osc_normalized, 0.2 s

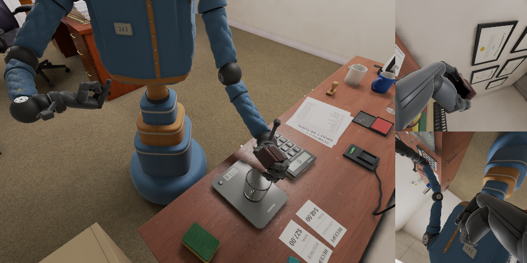R 373 -50 323, -59 63 50, -34 38 -86, 0, tips 23 44 81, 23 47 124, 6 44 75, -13 40 67. L 569 433 214, 50 -68 54, -81 -59 2, 45, tips 17 -16 124, 26 -78 125, 6 -76 124, -15 -71 121. Camera 926 261 678, -70 -3 -71, -5 100 0

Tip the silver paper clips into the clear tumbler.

[0.000, 0.000, 0.000, 0.000, 0.000, 0.000, 1.00, 0.000, 0.000, 0.000, 0.000, 0.000, 0.000, 0.000, 0.000, 0.000, 0.000, 0.000, 0.000, -0.002, -0.005, -0.009, 0.070, 0.042, -0.014, 0.38, 0.000, 0.000, 0.000, 0.000, 0.000, 0.000, 0.000, 0.000, 0.000, 0.000, 0.000, 0.000]
